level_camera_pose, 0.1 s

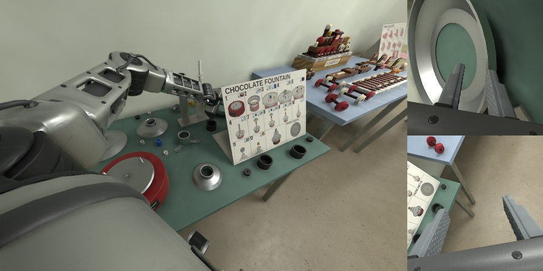R 516 50 86, 40 70 59, 82 1 -57, 70. L 93 415 633, 42 71 57, -40 71 -58, 28. Base. Head 35 45. Camera 488, 0 71 71, 100 0 0
R629512271540570559582501443070 L523604408542571557460571442028 B500500500 E500500

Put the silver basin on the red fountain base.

R629513272540570559582501443070 L522605408539571559462571440028
